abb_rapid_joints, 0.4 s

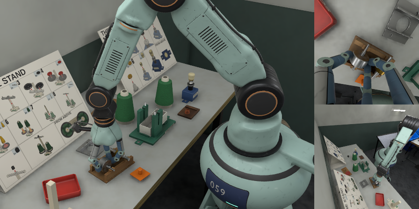R joints 49 32 121 5 24 121, 228 -322 41, -7 -2 -100, -99 -9 8, 28, tips 0 -46 147, 7 8 147, -7 7 147. Torso joints 277. Base. Camera 806 410 808, -63 -58 -52, -69 72 3
MoveAbsJ [49.3,31.9,121.3,5.0,23.8,121.0], vmax, fine, tool0;
g_MoveTo 27.8;
Set_thumb [0.0,-45.6,147.0];
Set_index [6.7,7.9,146.8];
Set_middle [-6.9,6.8,146.7];
Set_torso [276.6];
Set_base [0.0,0.0,0.0];

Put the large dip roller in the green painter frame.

MoveAbsJ [52.3,23.7,124.8,7.3,25.4,115.8], vmax, fine, tool0;
g_MoveTo 12.8;
Set_thumb [0.0,-26.8,143.1];
Set_index [1.6,0.1,143.4];
Set_middle [-0.9,-5.9,140.8];
